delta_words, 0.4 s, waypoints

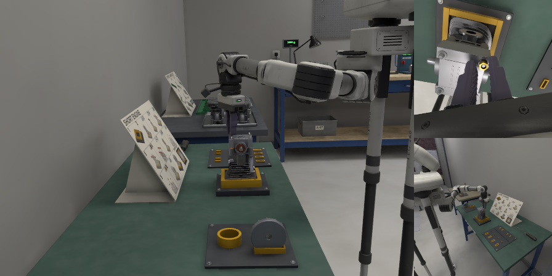R 71 280 1253, 0 100 -1, -39 0 92, 16. Base. Camera 1290, -1 23 97, 100 4 0

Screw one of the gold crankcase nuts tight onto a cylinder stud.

R up 1 ccw 52 B500500500
